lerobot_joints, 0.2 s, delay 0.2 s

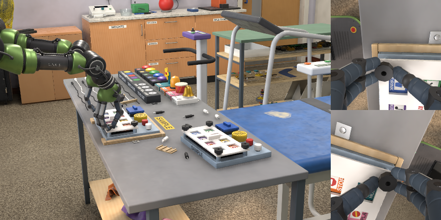R joints -14 -4 84 9 -46 164, 459 -116 864, -8 -4 -100, -90 -43 9, 16, tips 0 -17 145, 12 15 147, -12 17 147. L joints -17 -4 84 -10 -46 -163, 458 117 864, -8 1 -100, 99 -9 -8, 16, tips 0 17 145, 12 -16 146, -12 -16 147. Torso joints 823. Base. Camera 196 -1605 1387, 29 91 -30, 95 -31 -3
{"right_j1.pos": -14.0, "right_j2.pos": -4.0, "right_j3.pos": 84.2, "right_j4.pos": 9.3, "right_j5.pos": -46.1, "right_j6.pos": 164.1, "right_grip.pos": 13, "right_thumb_x.pos": 0.0, "right_thumb_y.pos": -16.9, "right_thumb_z.pos": 144.9, "right_index_x.pos": 11.5, "right_index_y.pos": 15.5, "right_index_z.pos": 146.5, "right_middle_x.pos": -11.5, "right_middle_y.pos": 16.9, "right_middle_z.pos": 146.9, "left_j1.pos": -17.2, "left_j2.pos": -4.3, "left_j3.pos": 84.4, "left_j4.pos": -10.0, "left_j5.pos": -46.0, "left_j6.pos": -163.4, "left_grip.pos": 12, "left_thumb_x.pos": 0.0, "left_thumb_y.pos": 16.6, "left_thumb_z.pos": 144.9, "left_index_x.pos": 11.5, "left_index_y.pos": -16.0, "left_index_z.pos": 146.5, "left_middle_x.pos": -11.5, "left_middle_y.pos": -16.3, "left_middle_z.pos": 146.7, "t1.pos": 823.4, "forward.pos": 0.0, "left.pos": 0.0, "turn_left.pos": 0.0}

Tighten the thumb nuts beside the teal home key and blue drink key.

{"right_j1.pos": -10.9, "right_j2.pos": -2.8, "right_j3.pos": 83.5, "right_j4.pos": 26.1, "right_j5.pos": -55.4, "right_j6.pos": 130.7, "right_grip.pos": 21, "right_thumb_x.pos": 0.0, "right_thumb_y.pos": -22.7, "right_thumb_z.pos": 144.9, "right_index_x.pos": 11.5, "right_index_y.pos": 21.9, "right_index_z.pos": 146.3, "right_middle_x.pos": -11.5, "right_middle_y.pos": 23.1, "right_middle_z.pos": 146.6, "left_j1.pos": -20.2, "left_j2.pos": -3.1, "left_j3.pos": 83.7, "left_j4.pos": -26.7, "left_j5.pos": -55.1, "left_j6.pos": -129.9, "left_grip.pos": 21, "left_thumb_x.pos": 0.0, "left_thumb_y.pos": 23.4, "left_thumb_z.pos": 145.0, "left_index_x.pos": 11.5, "left_index_y.pos": -22.3, "left_index_z.pos": 146.6, "left_middle_x.pos": -11.5, "left_middle_y.pos": -23.0, "left_middle_z.pos": 146.8, "t1.pos": 823.4, "forward.pos": 0.1, "left.pos": 0.0, "turn_left.pos": 0.0}
